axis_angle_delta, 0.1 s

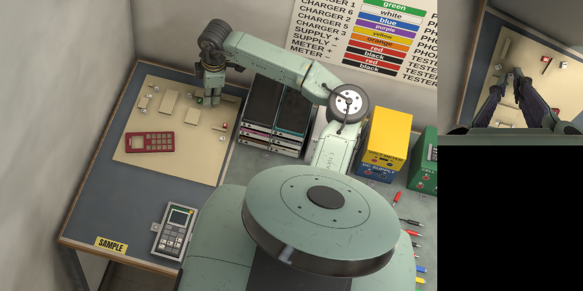R 683 301 50, 0 0 -100, -93 -37 0, 13. Base. Camera -330 93 1525, 50 9 -86, 26 -97 5

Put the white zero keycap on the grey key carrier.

position: -0.1 0.0 -0.3; rotation: 0.01 0.02 -1.00 0.2
base: 0.0 0.0 0.0
